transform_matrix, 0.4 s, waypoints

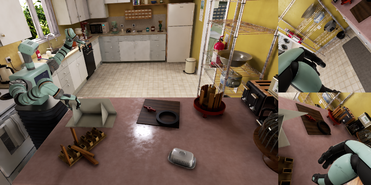R 606 -456 323, 1 1 -100, 91 41 1, 21, tips 13 23 104, 20 56 105, 5 56 105. L 359 346 456, 0 0 -100, -96 -29 0, 39, tips 13 -4 105, 13 -75 105, 5 -36 62. Base. Camera 1123 -1222 879, -12 86 -50, 99 11 -5
right matrix: -0.408 0.913 0.008 0.606 0.913 0.408 0.012 -0.456 0.008 0.012 -1.000 0.323; gripper: 0.021; thumb: 0.013 0.023 0.104; index: 0.020 0.056 0.105; middle: 0.005 0.056 0.105
left matrix: 0.293 -0.956 -0.004 0.359 -0.956 -0.293 0.003 0.346 -0.004 0.003 -1.000 0.456; gripper: 0.039; thumb: 0.013 -0.004 0.105; index: 0.013 -0.075 0.105; middle: 0.005 -0.036 0.062
base: 0.000 0.000 0.000

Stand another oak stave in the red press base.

right matrix: -0.408 0.913 0.008 0.605 0.913 0.408 0.010 -0.454 0.006 0.012 -1.000 0.324; thumb: 0.013 0.022 0.104
left matrix: 0.293 -0.956 -0.003 0.358 -0.956 -0.293 0.000 0.348 -0.001 0.003 -1.000 0.456; middle: 0.005 -0.037 0.062
base: 0.002 -0.046 0.001
